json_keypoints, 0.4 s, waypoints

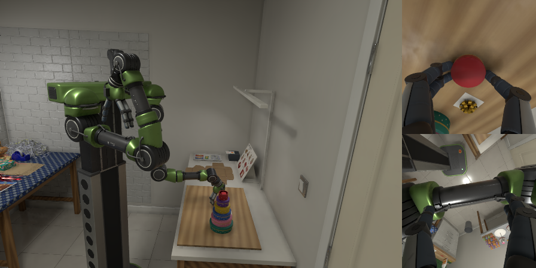R 272 -205 1519, 0 0 -100, 100 0 0, 126, tips 0 -75 146, 12 74 147, -12 74 147. L 398 526 831, 0 -1 -100, 49 87 0, 55, tips 0 36 145, 12 -36 146, -12 -36 147. Base. Camera 1042 -834 1742, -49 83 -27, 85 52 4
{"right": {"points": [272.0, -205.1, 1639.2, 198.6, -205.2, 1519.4, 344.7, -205.1, 1519.0], "thumb": [0.0, -74.8, 145.6], "index": [11.5, 73.6, 146.7], "middle": [-11.5, 73.6, 146.7]}, "left": {"points": [397.5, 526.9, 951.4, 416.2, 558.6, 831.2, 379.3, 493.6, 831.5], "thumb": [0.0, 35.8, 144.9], "index": [11.5, -36.3, 146.2], "middle": [-11.5, -35.8, 146.5]}, "base": [0.0, 0.0, 0.000]}

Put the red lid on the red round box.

{"right": {"points": [271.9, -205.2, 1639.3, 198.6, -205.2, 1519.4, 344.7, -205.2, 1519.1]}, "left": {"points": [405.0, 509.0, 1014.1, 422.8, 536.4, 894.8, 391.9, 485.3, 893.4], "thumb": [0.0, 27.7, 143.5], "index": [11.5, -28.2, 145.2], "middle": [-11.5, -27.8, 145.5]}, "base": [0.0, 0.1, 0.000]}
